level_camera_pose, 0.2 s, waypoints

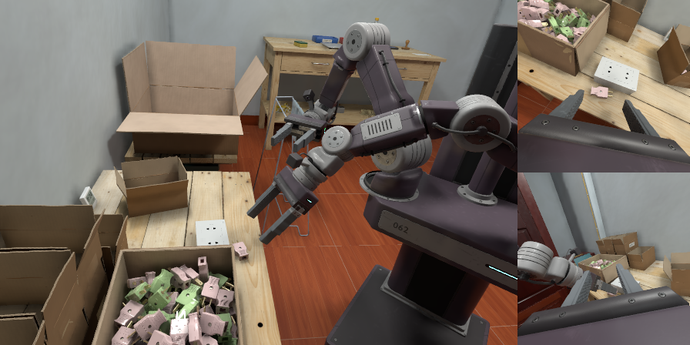R 97 335 762, -51 7 -86, -86 3 51, 52. L 40 479 604, -62 76 -19, -33 -4 94, 82. Camera 552, 4 49 87, 100 -8 0
R524584440449507414414503551052 L510620401438576481467496594082

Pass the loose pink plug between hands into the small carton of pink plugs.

R524584440449507414414502551052 L507623400437576482468496595082
